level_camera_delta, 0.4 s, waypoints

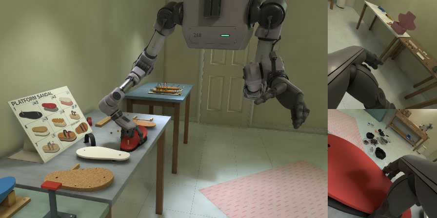R -155 499 1217, 7 100 1, 97 -7 -22, 87, tips 13 -2 125, 26 103 125, 5 97 125, -12 43 55, -28 40 51. L 328 175 686, -65 45 -61, -74 -21 64, 96, tips 15 12 123, 26 -105 124, 5 -106 125, -16 -106 122, -40 -102 103. Base. Camera 526, 1 26 97, 100 -3 0

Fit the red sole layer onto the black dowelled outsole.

R499496500497499499485t503536500i499478503m500481499r500500500l500500500 L501499500500500500500 B500500500
